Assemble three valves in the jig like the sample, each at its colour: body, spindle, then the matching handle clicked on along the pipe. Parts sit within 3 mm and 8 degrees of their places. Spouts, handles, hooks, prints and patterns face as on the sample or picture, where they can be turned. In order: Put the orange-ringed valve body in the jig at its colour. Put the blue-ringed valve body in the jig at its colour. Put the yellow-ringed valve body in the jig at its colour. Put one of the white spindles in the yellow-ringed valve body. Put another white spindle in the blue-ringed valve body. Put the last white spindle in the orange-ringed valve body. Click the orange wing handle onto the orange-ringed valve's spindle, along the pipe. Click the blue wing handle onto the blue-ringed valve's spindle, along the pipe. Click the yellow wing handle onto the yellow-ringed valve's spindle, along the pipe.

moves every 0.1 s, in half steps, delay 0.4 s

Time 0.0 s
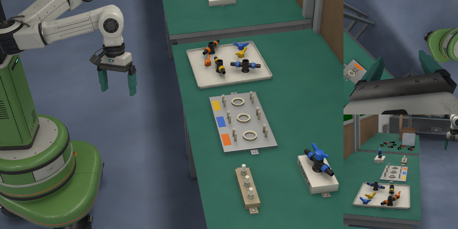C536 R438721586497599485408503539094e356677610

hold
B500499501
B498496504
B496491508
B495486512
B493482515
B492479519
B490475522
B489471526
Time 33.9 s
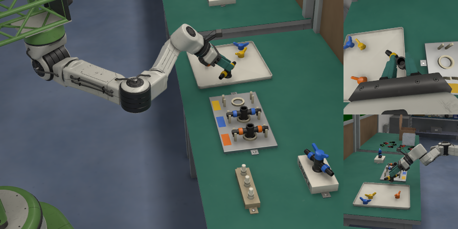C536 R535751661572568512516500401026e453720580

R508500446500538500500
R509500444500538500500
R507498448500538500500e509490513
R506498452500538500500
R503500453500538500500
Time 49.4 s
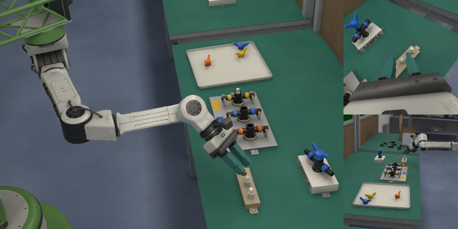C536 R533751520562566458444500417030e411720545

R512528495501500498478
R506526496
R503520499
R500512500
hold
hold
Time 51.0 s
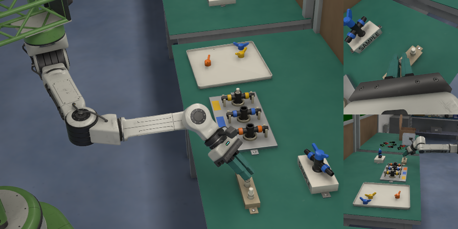C536 R536754518563565458444500417011e414721547

R510480607501478498500e500486500
R509490609500480500500
R509496609500482500500
R509496609500482500500
R509498609502480501500
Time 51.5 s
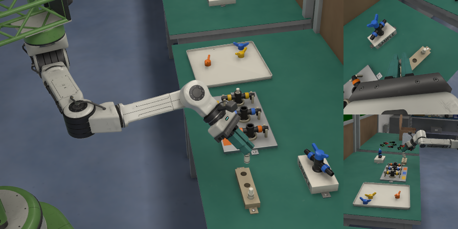C536 R538742536567566466455500411011e414714546

R509500609500482500500
R509500609500486500500
R509502609500486500500
R510502607500484500500e534492521
R508502602500486500500e535494524
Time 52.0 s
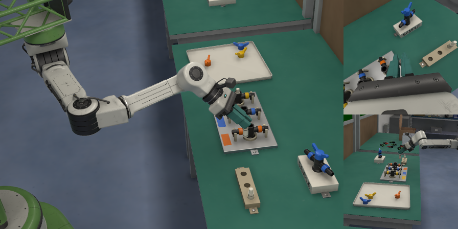C536 R541741568572566479472500404011e419715549

R507502595500488500500
R504504573
R503508548
R502504523
hold
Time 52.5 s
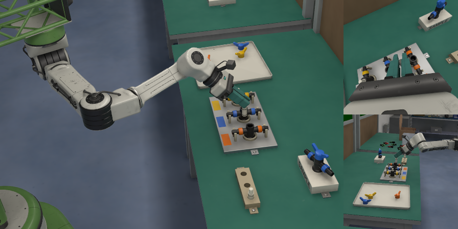C536 R543741593574566487483500401011e429714555

hold
hold
R500506500
R500516500
R500526500
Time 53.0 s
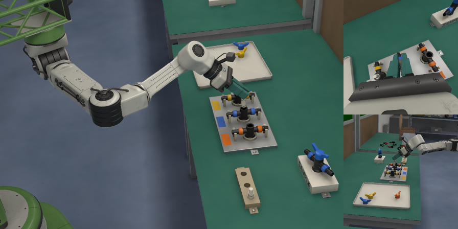C536 R544743602574566489485500401011e432715557

R500530500
R498534499
R498540499
R500536500
R500530500
R500526500
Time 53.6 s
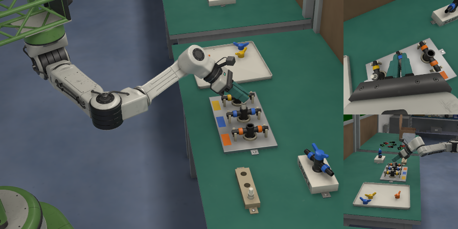C536 R544747602575565489485500401011e432719557

R500524500
hold
R498516499
hold
hold
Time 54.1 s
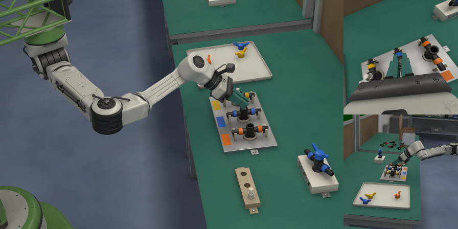C536 R544754602575565489485500401011e432723557

R500508500501500503510
R500502500501500503512
R500500500
hold
hold
R498496499
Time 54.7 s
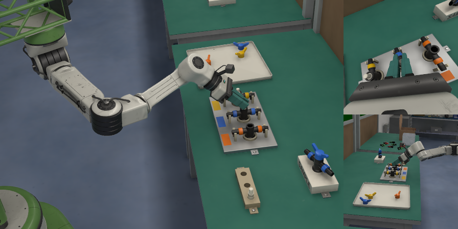C536 R544754602575565489485500401011e431723557

R499480497
R499462488500500500508
R496446462500504500500
R493442432500508500500
R492452407500514500500
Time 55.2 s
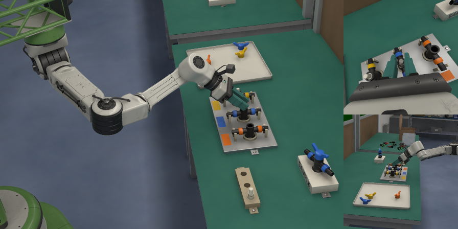C536 R543753602575566489485500401023e432722557

R490466393500518500500
R489478386500520500500e463478475
R490484384500518500500e464484478
R488492383499518502500
R488498383499518502500
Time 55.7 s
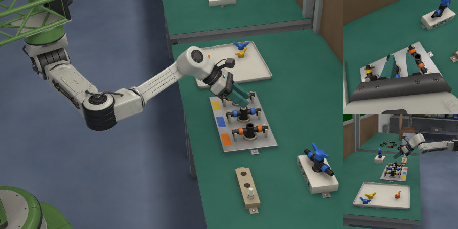C536 R542741586574565483478500402031e425714552

R488498383500516500500
R488500383500516500500
R488504383500518500500
R490506384500518500500
R488512383498518499500
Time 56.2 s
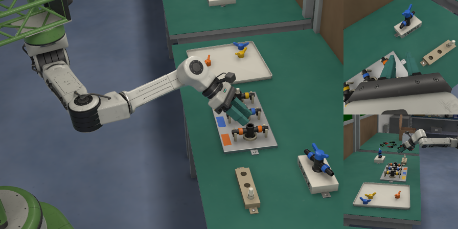C536 R539738552569566471461500408031e417712547

R487518385498520499500e499504497
R489530395500518500500
R491540409500514500500
R492546438500510500500
R497540470
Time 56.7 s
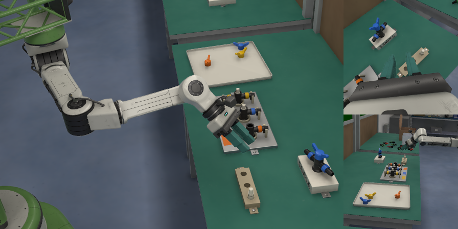C536 R536740524564566461448500415031e414714546

R500524491
hold
hold
hold
hold
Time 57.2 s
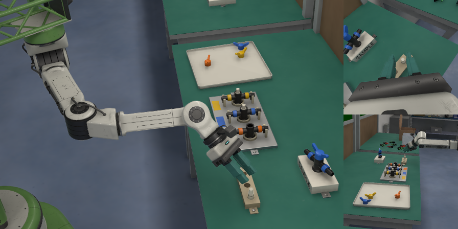C536 R535750507560566455440500420031e415719547

R505508494
R512520488498500499500
R514528489
R512528493498498499477
R506524496
R502522501
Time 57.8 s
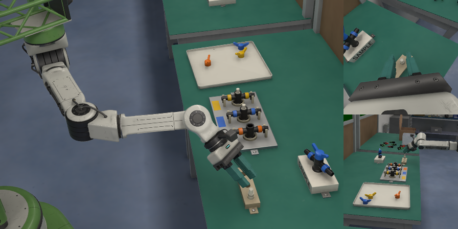C536 R536754506560566455440500420031e416720548

R500512500
hold
hold
R500500500500500500484
hold
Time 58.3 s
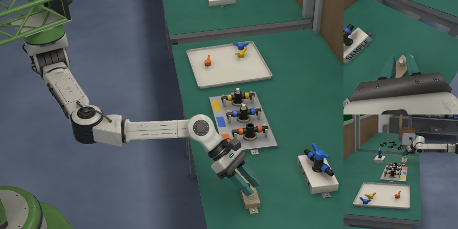C536 R538759505561565455441499419021e418724549

R500496500
R500484500
R499466502
R498448508
R502438519502498501500
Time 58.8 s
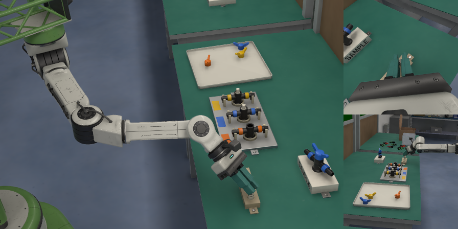C536 R538758505561565455441499419011e418723549

R507442550502490501500e494462495
R510454580500484500500e490472493
R512468599500482500500e491484496
R513480606501480498500e495492496
R512490608500482500500e503496499
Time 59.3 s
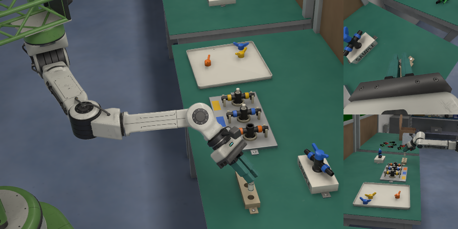C536 R538745513563566458445500417011e417716548

R513494606500484500500e510498503
R514498609502484501500e514500507
R512500608502484501500e519500507
R512500608500484500500e522504511
R513502606500486500500e527502513
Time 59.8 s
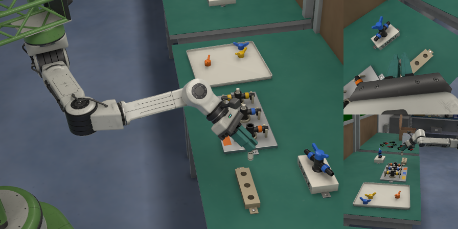C536 R542741540569565468458500409011e417714547

R513500602500488500500e529500514
R510506594500490500500e528502516
R508506571
R506504547
R502506523502498501500
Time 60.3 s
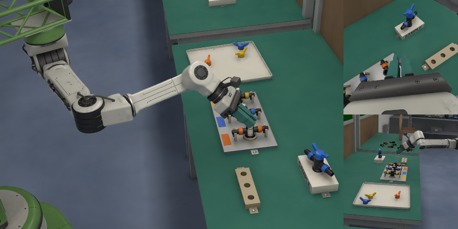C536 R545741566572566477469500405011e423714551

hold
hold
hold
R500508500
R500518500498500499500
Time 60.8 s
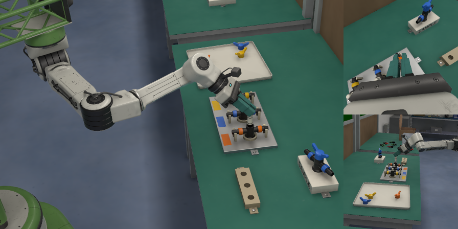C536 R546742577572566479472500404011e426715553

R502526501
R500530500
R500534500
R500540500
R500538500
R500532500
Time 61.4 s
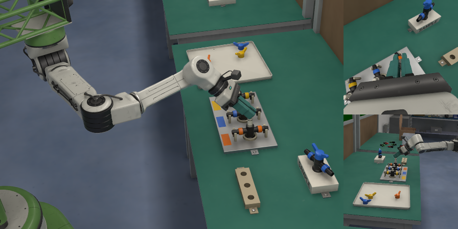C536 R546746577573565479472500404011e426718553

R498526499
R498522499e497506501
R500518500e499502502
hold
hold
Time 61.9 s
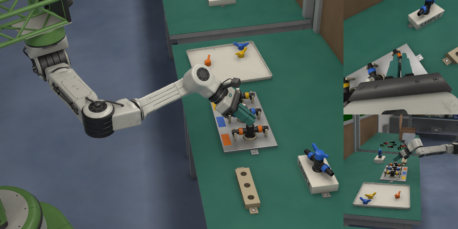C536 R546754577573565479472500404011e426723553

hold
hold
R500510500501502503510
R500504500501502503512
R500502500501500503500
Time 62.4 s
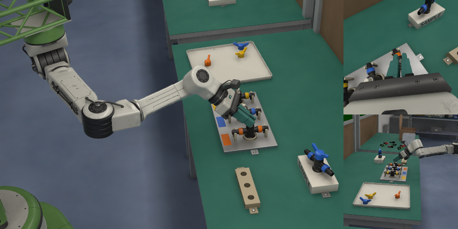C536 R546754577574564479473500404011e426722553

hold
hold
R500496500
R499480502
R496462507500500500521
R492444530500494500500
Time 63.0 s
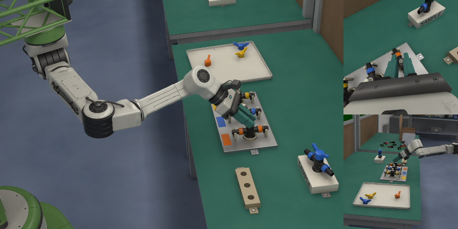C536 R546754577573565479472500404023e426722553

R489434555499488502500
R484442579499478502500
R480456592502470501500
R478472600502464501500
R476480604499462502500e504478502
